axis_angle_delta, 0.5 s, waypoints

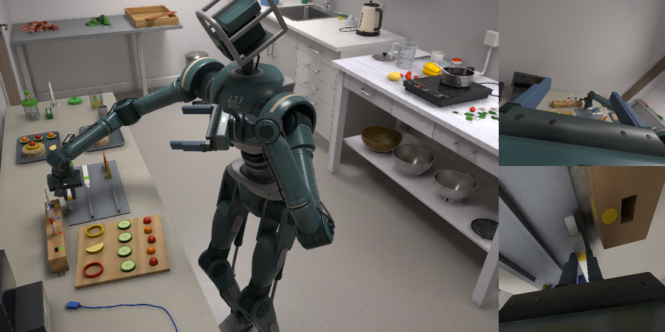R 526 -439 841, -11 -32 -94, 94 -33 0, 17. L 387 197 1331, 67 -74 -7, -69 -65 32, 110. Base. Camera 870 1055 1804, -54 -67 -51, -78 63 0

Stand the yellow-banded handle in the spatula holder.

right position: 4.1 0.8 13.5; rotation: 0.22 -0.84 -0.50 31.7; gripper: 0.0
left position: 0.0 0.0 0.0
base: 0.0 0.0 0.0
